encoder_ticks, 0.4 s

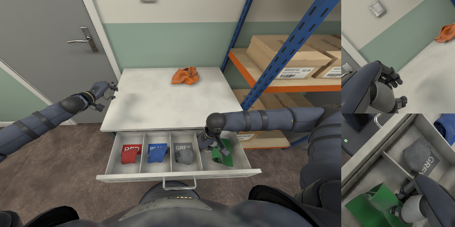R joints 74 55 -104 129 64 -79 -13, 328 -243 741, 1 -65 -76, -2 76 -65, 3, tips 17 32 125, 22 51 126, 4 49 126, -12 47 121, -27 49 109. L joints 52 65 -65 103 25 -17 51, 636 266 875, 53 -21 -82, -76 31 -58, 27, tips 15 -26 125, 21 -67 126, 4 -68 125, -12 -68 121, -27 -70 109. Torso joints 605. Base. Head -5 52. Camera 125 -7 1310, 61 -5 -79, -9 -100 0
2887,2673,865,3516,2781,1150,1904,3,17,32,125,22,51,126,4,49,126,-12,47,121,-27,49,109,2638,2789,1307,3220,2330,1853,2624,27,15,-26,125,21,-67,126,4,-68,125,-12,-68,121,-27,-70,109,605,0,0,2048,1991,2639

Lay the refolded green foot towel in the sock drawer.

2880,2709,879,3519,2799,1212,1848,0,20,72,106,18,28,115,5,37,120,-12,48,122,-27,49,109,2638,2789,1307,3220,2330,1853,2624,26,15,-25,125,21,-67,126,4,-68,125,-12,-68,122,-27,-70,109,605,0,0,2048,1992,2639
